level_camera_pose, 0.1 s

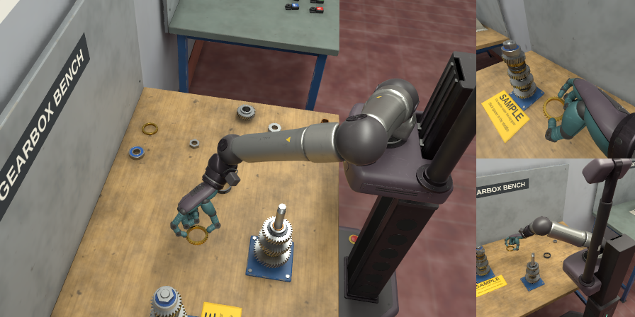R -36 1051 633, 13 85 -51, -97 0 -26, 32, tips 15 15 108, 16 79 109, 6 45 63, -10 42 56, -22 42 51. Base. Camera 1236, 5 76 65, 100 -6 0
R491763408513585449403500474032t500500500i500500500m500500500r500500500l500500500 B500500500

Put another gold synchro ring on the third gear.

R504749409517585450405500468016t500505499i500494499l501500500
